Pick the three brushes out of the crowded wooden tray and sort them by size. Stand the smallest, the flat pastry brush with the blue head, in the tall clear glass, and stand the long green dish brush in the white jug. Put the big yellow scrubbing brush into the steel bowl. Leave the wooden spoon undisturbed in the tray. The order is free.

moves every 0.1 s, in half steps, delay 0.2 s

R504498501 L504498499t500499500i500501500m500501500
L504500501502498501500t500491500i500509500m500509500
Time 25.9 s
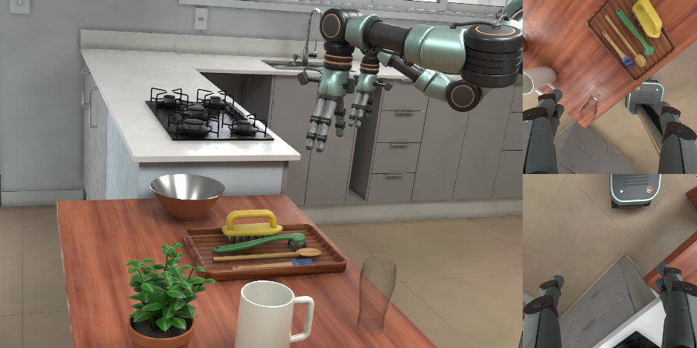C519 R591624765500600500455500411126t500425646i512574647m488574647e659591731 L543596591500600500545500589126t500575645i512426647m488426647e603539539

L501502503504496499500t500488500i500512500m500512500
L498508506509490499500t500489500i500511500m500511500
L494516511515484499500t500492500i500511500m500511500
L489524513521478499500t500493500i500511500m500511500
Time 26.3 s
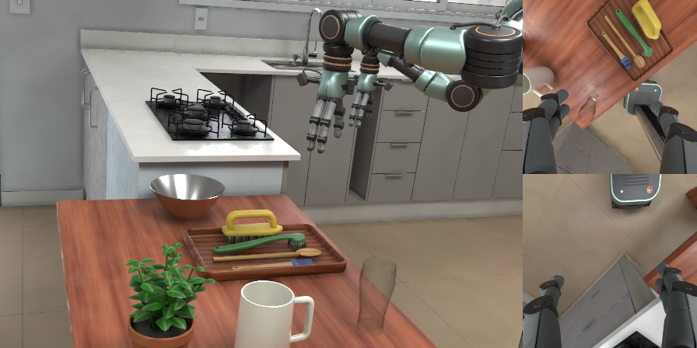C519 R591624765500600500455500411126t500425646i512574647m488574647e659591731 L542597592501600502543498590112t500565646i512436647m488436647e603540539

L485526514526472498500t500494500i500511500m500511500
L484526516527470496500t500494500i500511500m500511500
L482526515527470496500t500494500i500511500m500511500
L484528518526470498500t500493500i500511500m500511500
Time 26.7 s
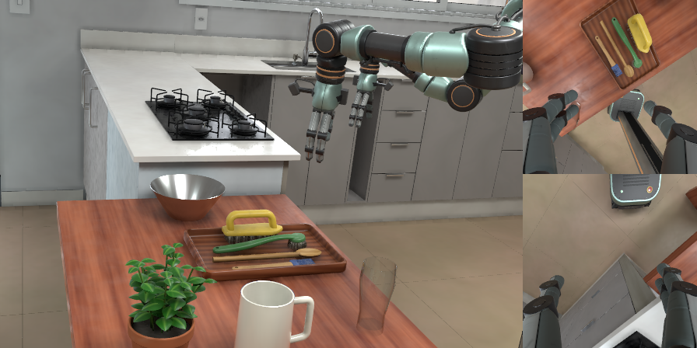C519 R591624765500600500455500411126t500425646i512574647m488574647e659591731 L539602595501598518527483595091t500557646i512448647m488448647e603540538

L484526516526470498500t500492500i500511500m500511500
L484526516528472498500t500491500i500512500m500512500
L485526514528472498500t500491500i500511500m500511500
L487526515526470498500t500491500i500505500m500505500
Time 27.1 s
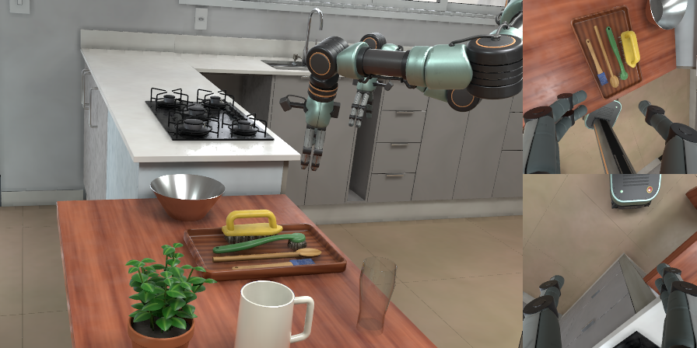C519 R591624765500600500455500411126t500425646i512574647m488574647e659591731 L534608599498593536506464593071t500549646i512461647m488461647e605544539

L489526515526470498500t500491500i500505500m500505500
L488526517528470498500t500489500
L489524515528470498500t500496499i500506499m500506499
L491524514526470498500t500485496i500513497m500513497
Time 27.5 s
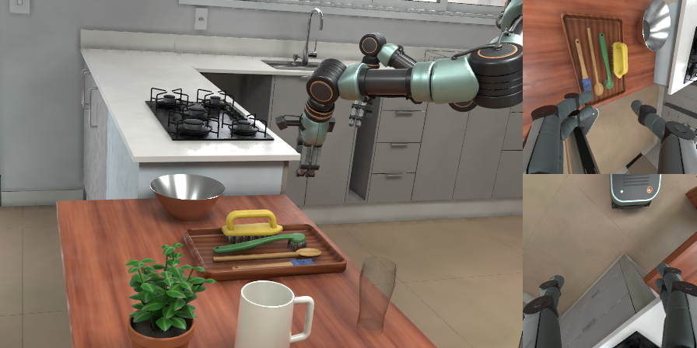C519 R591624765500600500455500411126t500425646i512574647m488574647e659591731 L531614602490585552486447584052t500538646i512469647m488469647e607547538

L491524514526470498500t500496499i500502499m500502499
L491524514525470500500i500496501m500496501
L492524512527470500500
L492522512526470498500t500502501
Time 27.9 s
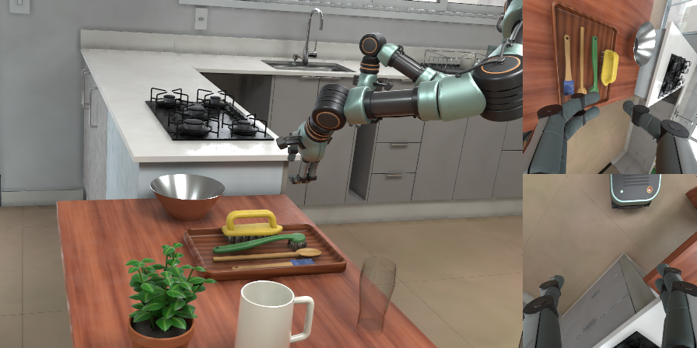C519 R591624765500600500455500411126t500425646i512574647m488574647e659591731 L528620606479574564469433567034t500527644i512477645m488477645e611553539

L494522513526470498500
L494520513525470500500
L496522513525468500500
L496520513526468498500
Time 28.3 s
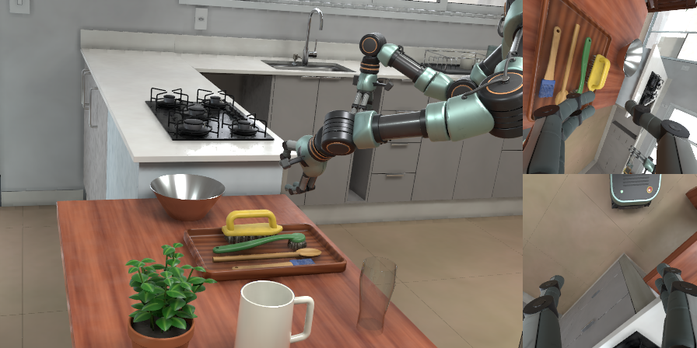C519 R591624765500600500455500411126t500425646i512574647m488574647e659591731 L525625608465561571456422545042t500530645i512471647m488471647e615560540

L496518513526468498500
L496518513524468497500
L496518513523468499500
L498518514523468499500
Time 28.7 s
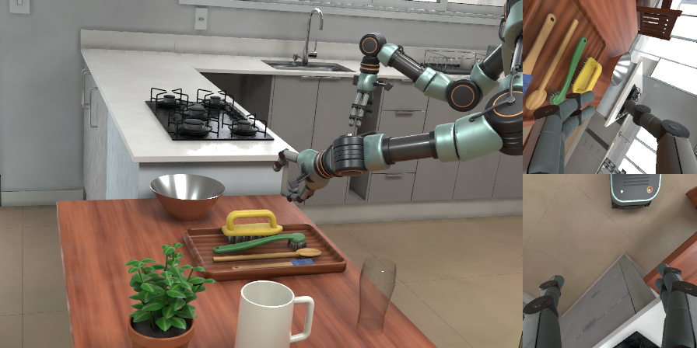C519 R591624765500600500455500411126t500425646i512574647m488574647e659591731 L523629611449549571447417519042t500530645i512471647m488471647e621569543

L498516514524468497500
L498514514522468497500
L497514516522466497500
L497514516522466497500
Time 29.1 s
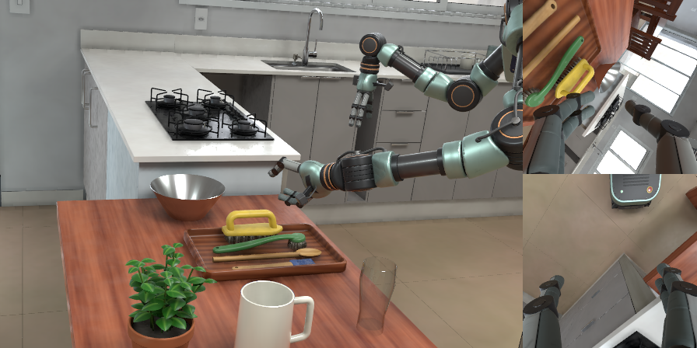C519 R591624765500600500455500411126t500425646i512574647m488574647e659591731 L521633614434538565444417492042t500530645i512471647m488471647e627577549

L496514518523468495500
L496514518523468495500
L496512518521466492500
L497512516521466492500
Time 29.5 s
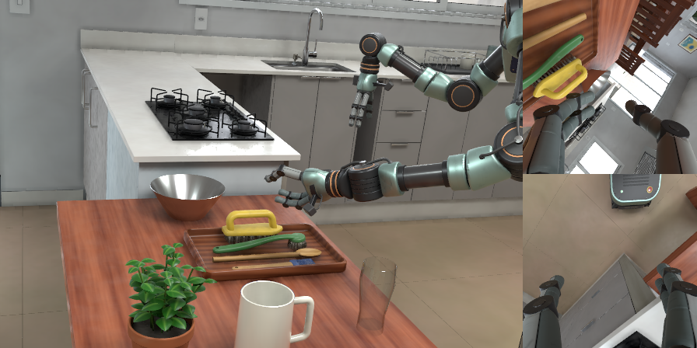C519 R592624765500600500455500411126t500425646i512574647m488574647e659591731 L520636617421531553446423466042t500530645i512471647m488471647e633586557

L496510518520468492500
L496512518518470489500
L496512520519470487500
L493512521519468487500
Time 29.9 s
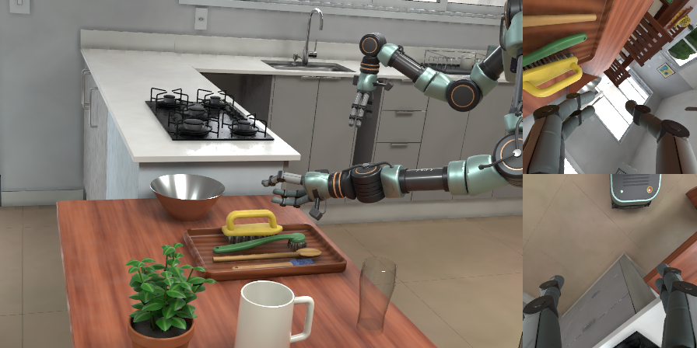C519 R592624765500600500455500411126t500425646i512574647m488574647e659591731 L518639620412529538453433443042t500530645i512471647m488471647e638593567

L493512521518468485500
L493510523518468485500
L493508523518470483500
L492508525518470483500
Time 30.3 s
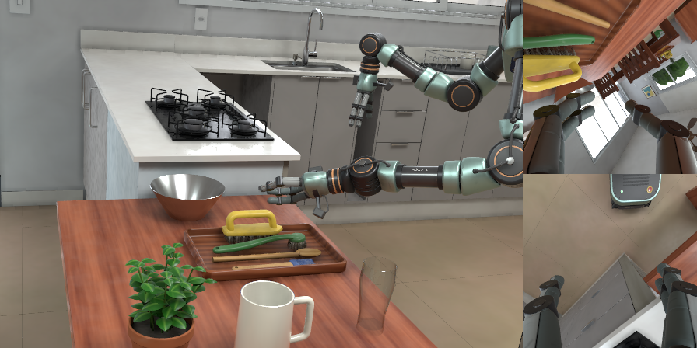C519 R592624765500600500455500411126t500425646i512574647m488574647e659591731 L516642623409533524461444427042t500530645i512471647m488471647e639598578

L492508525517470480500
L493508527516470478500
L493506527516470478500
L493506527517470478500
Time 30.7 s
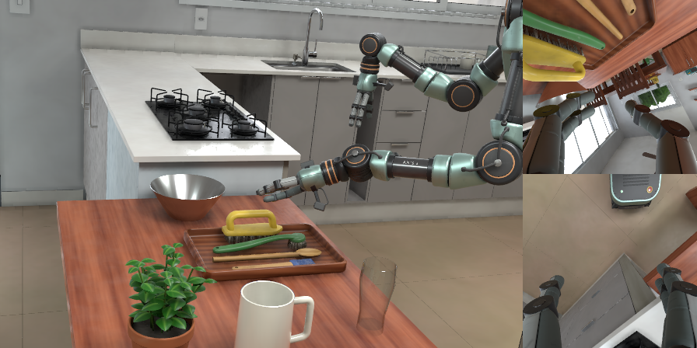C519 R592624765500600500455500411126t500425646i512574647m488574647e659591731 L514644629411545507474461412042t500530645i512471647m488471647e637601590

L494506525517472478500
L493504527516472476500
L493504527517472474500
L495504528517472474500
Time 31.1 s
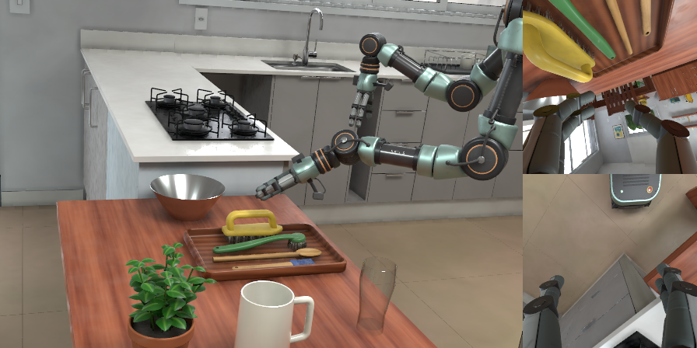C519 R592624765500600500455500411126t500425646i512574647m488574647e659591731 L513646633417556496486473405042t500530645i512471647m488471647e632602601

L498506527516474476500
L498504527516474476500
L498504527516474476500
L498502525517474474500
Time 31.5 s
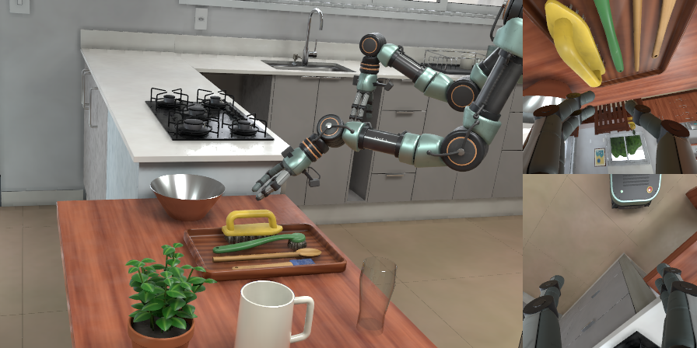C519 R592624765500600500455500411126t500425646i512574647m488574647e659591731 L512648639431571489502486401042t500530645i512471647m488471647e624601611

L500500525517474474500
L501498523514476475500
L503496522513478479500
L503494518510482482500
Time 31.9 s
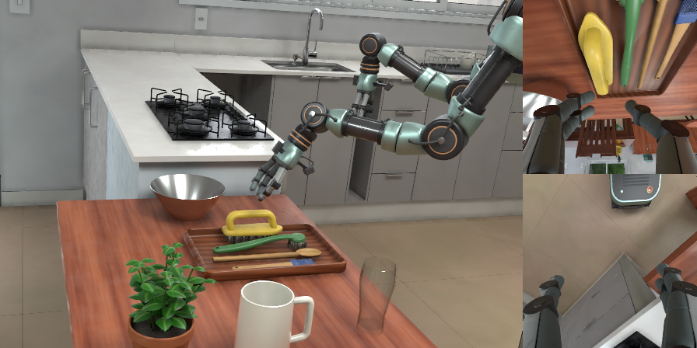C519 R592624765500600500455500411126t500425646i512574647m488574647e659591731 L511650645449585486521497402042t500530645i512471647m488471647e614597617

L503496511506488487500
L503496505504492493500
hold
hold
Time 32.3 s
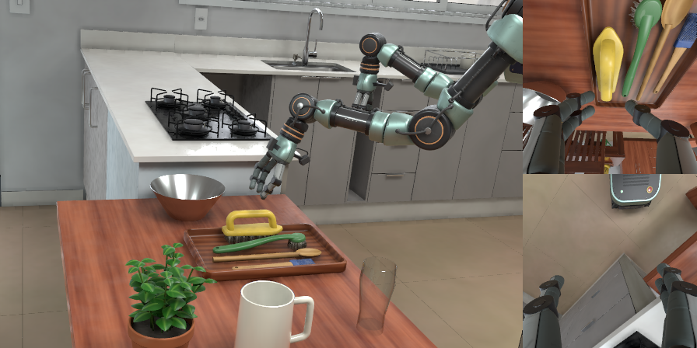C519 R592624765500600500455500411126t500425646i512574647m488574647e659591731 L512649648461591486532499405042t500530645i512471647m488471647e607593621

hold
hold
hold
L503496499
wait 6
L500510500
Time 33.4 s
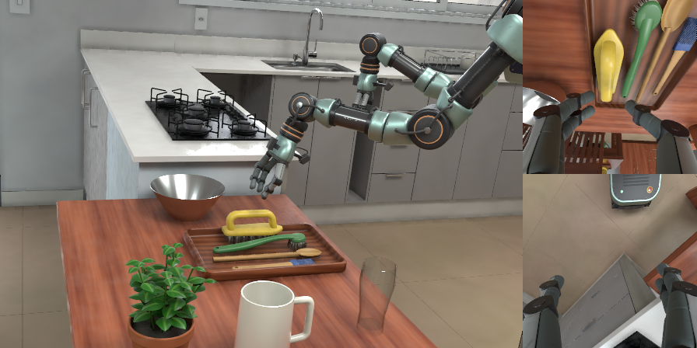C519 R592624765500600500455500411126t500425646i512574647m488574647e659591731 L512649648462591487533500406042t500530645i512471647m488471647e607592622

L496524501
L489546501500502500500
L485560500
L486558498
L490546497
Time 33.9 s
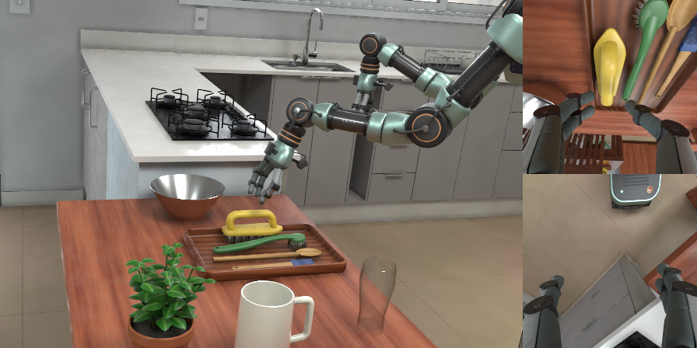C519 R592624765500600500455500411126t500425646i512574647m488574647e659591731 L511654649462591487533500405042t500530645i512471647m488471647e605591622

L497530497
R503498499 L501514498
L501504498
hold
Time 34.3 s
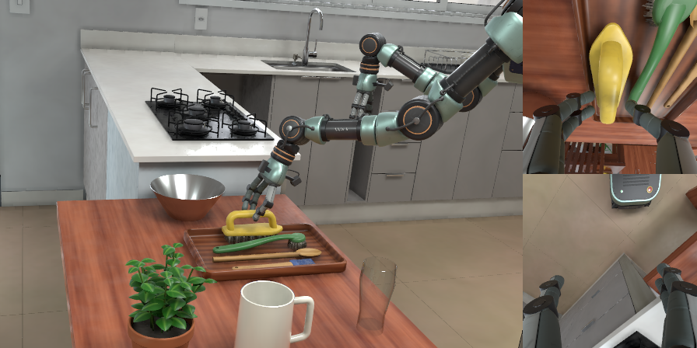C519 R591624765500600500455500411126t500425646i512574647m488574647e659591731 L508665648462591487532500405042t500530645i512471647m488471647e600588624

hold
hold
Lt500495500i500506500m500506500
hold
Lt500495500i500506500m500506500
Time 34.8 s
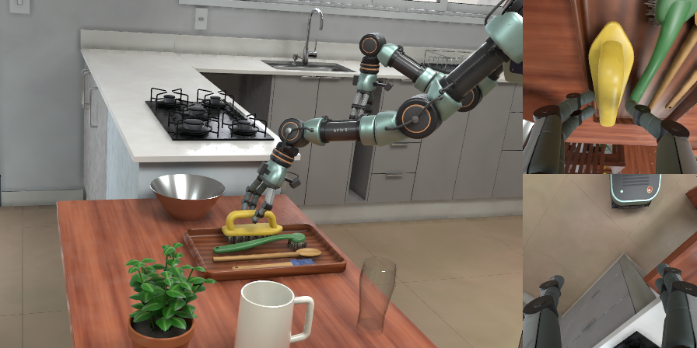C519 R591624765500600500455500411126t500425646i512574647m488574647e659591731 L508666648461591487532500405042t500530645i512471647m488471647e600587624

Lt500495500i500506500m500506500
Lt500495500i500506500m500506500
Lt500495500i500506500m500506500
Lt500495500i500506499m500506499
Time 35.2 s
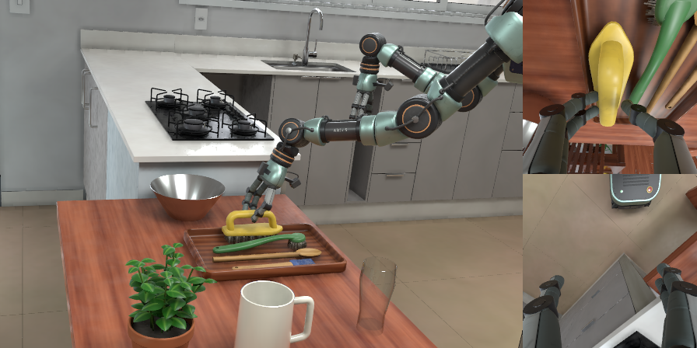C519 R591624765500600500455500411126t500425646i512574647m488574647e659591731 L508666648461591487532500405028t500524645i512478647m488478647e600587624

Lt500501500i500506499m500501499
Lt500498499i500502499m500503499
Lt500493497i500505498m500506498
Lt500488496i500506498m500509498
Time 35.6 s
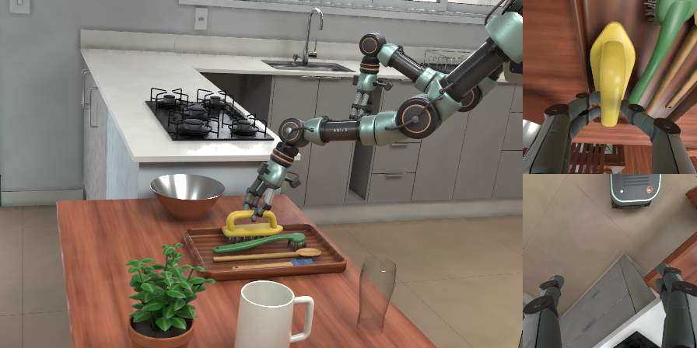C519 R591624765500600500455500411126t500425646i512574647m488574647e659591731 L508666648461591487532500405023t500522646i512483647m488481647e600587624

Lt500488496i500507497m500509497
hold
Li500508497
hold
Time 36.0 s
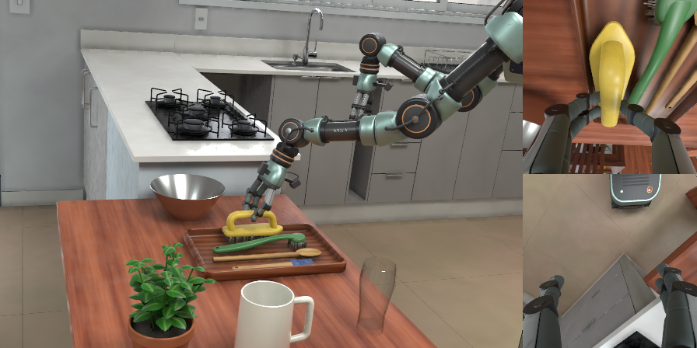C519 R591624765500600500455500411126t500425646i512574647m488574647e659591731 L508666648462591487532500405021t500520645i512483646m488482647e600587624

Li500507498
hold
L503494499
L503490499
L503482499
L503470499
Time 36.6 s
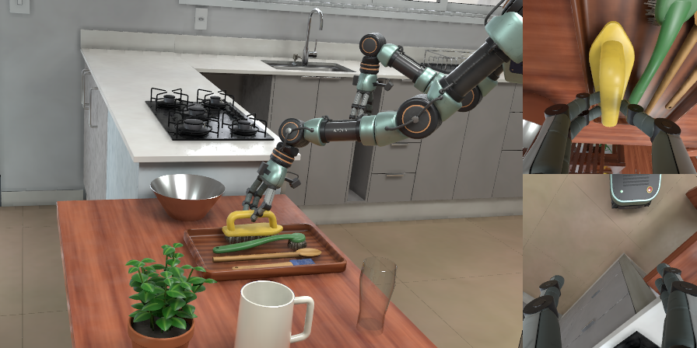C519 R591624765500600500455500411126t500425646i512574647m488574647e659591731 L508666648461591487532500405020t500520645i512484646m488482647e600587624

L502454501
L499440502499502502500
L491428508499504504500
L480420517501506504500
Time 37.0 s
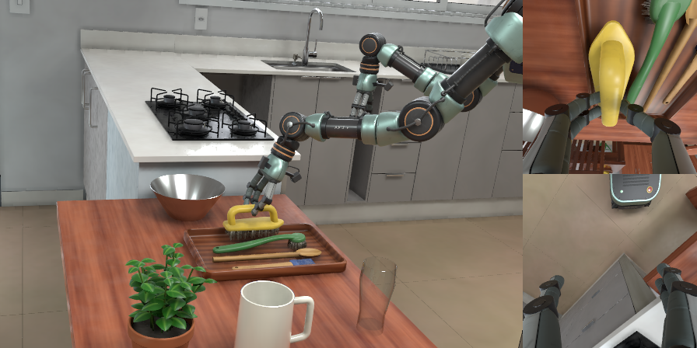C519 R591624765500600500455500411126t500425646i512574647m488574647e659591731 L508662648461591487532500405020t500520645i512484646m488482647e601589623

L468414528500510506500
L457412536499512510500
L451412541498514512500
L448408544498516512500
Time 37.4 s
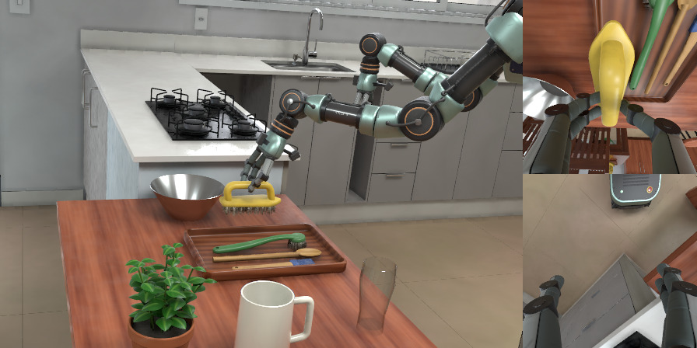C519 R592624765500600500455500411126t500425646i512574647m488574647e659591731 L504645652458590489528501404020t500520645i512484646m488482647e600588624

L450410543498516512500
L450406545500516513500
L453410542500516513500
L453404542500518515500
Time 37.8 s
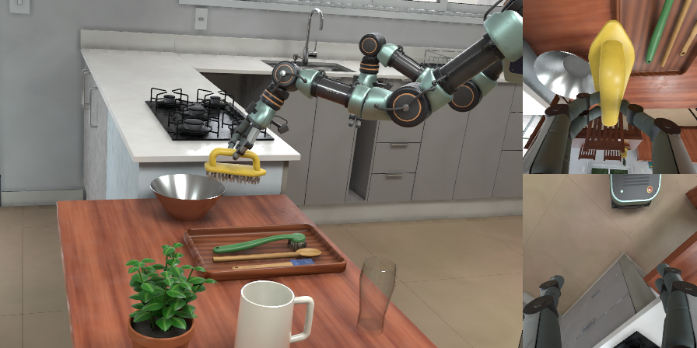C519 R591624765500600500455500411126t500425646i512574647m488574647e659591731 L492627661450586493517502401020t500520645i512484646m488482647e594581630

L455404542500518515500
L455404542500518515500
L457406541500516515500
L460404540500516515500
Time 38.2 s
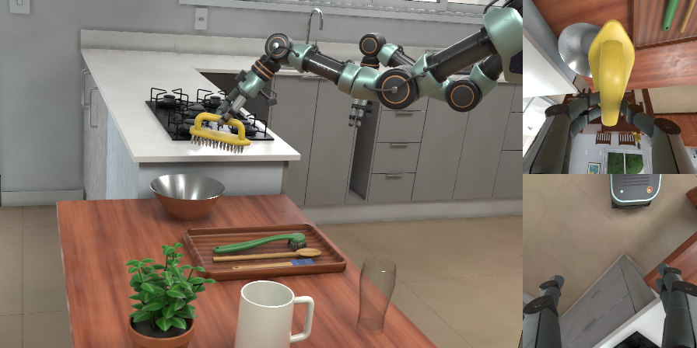C519 R591624765500600500455500411126t500425646i512574647m488574647e659591731 L482608670441581499505502400020t500520645i512484646m488482647e587572635

L462402538501518515500
L463400536501518517500
L466406533499516516500
L471418531500514513500
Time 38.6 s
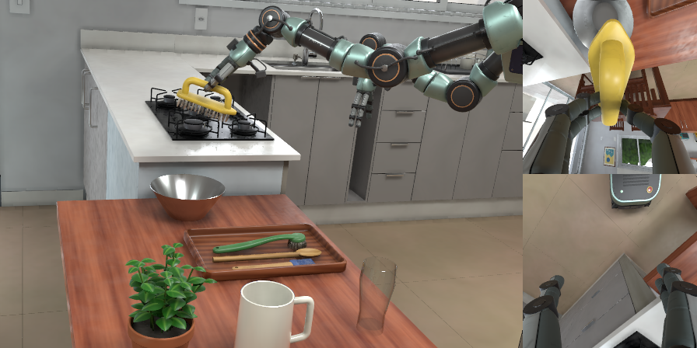C519 R591624765500600500455500411126t500425646i512574647m488574647e659591731 L472589679434575506492502400020t500520645i512484646m488482647e581560639

L480436523501512511500
L489454515501508509500
L496474507501504504500
hold
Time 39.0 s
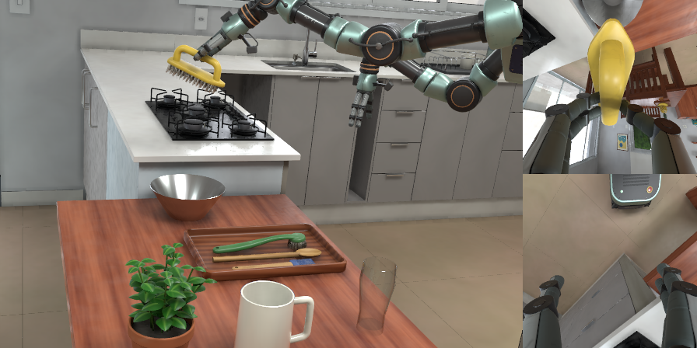C519 R591624765500600500455500411126t500425646i512574647m488574647e659591731 L465572686428568514482500402020t500520645i512484646m488482647e577549641

hold
hold
hold
hold
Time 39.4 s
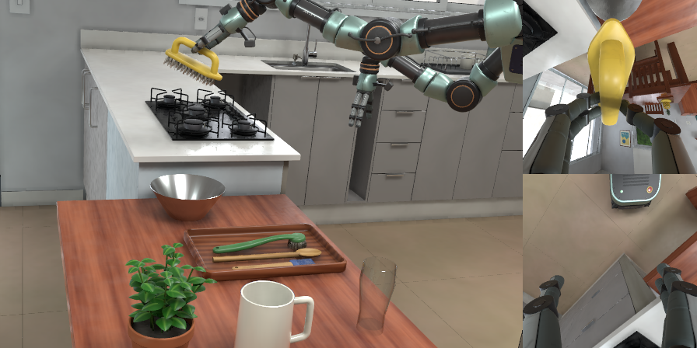C519 R591624765500600500455500411126t500425646i512574647m488574647e659591731 L464569687427567515480500402020t500520645i512484646m488482647e576547642

hold
L508496496
hold
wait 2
R503500499 L504498499
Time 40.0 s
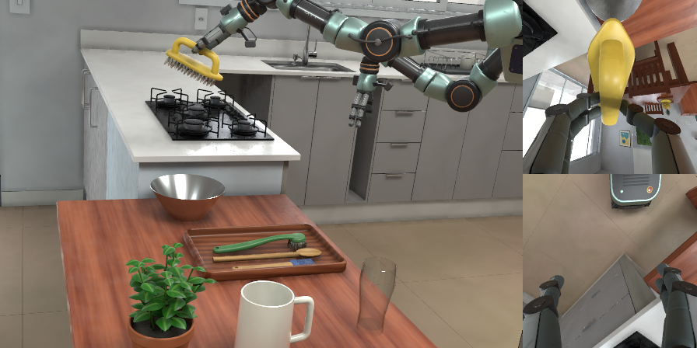C519 R591624765500600500455500411126t500425646i512574647m488574647e659591731 L464569687427567515480500402020t500520645i512484646m488482647e577548642

R503506499e497506501 L505504497e497500501
R503516499e497516501 L505514497e497510501
R503524499e495526503 L505524497e497520501
R503532499e495532503 L504530499e497526501
